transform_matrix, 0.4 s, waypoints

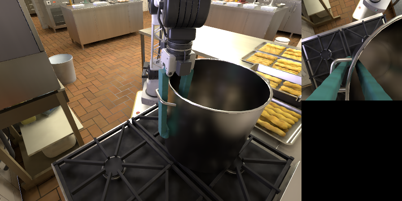R 948 92 117, 0 -2 -100, -35 94 -2, 5. Camera 1361 61 589, -78 -7 -63, -8 100 -1
matrix: -0.937 -0.350 0.003 0.948 -0.350 0.937 -0.024 0.092 0.006 -0.023 -1.000 0.117; gripper: 0.005

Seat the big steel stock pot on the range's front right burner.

matrix: -0.939 -0.340 -0.045 0.947 -0.343 0.932 0.118 0.090 0.002 0.126 -0.992 0.179; gripper: 0.000
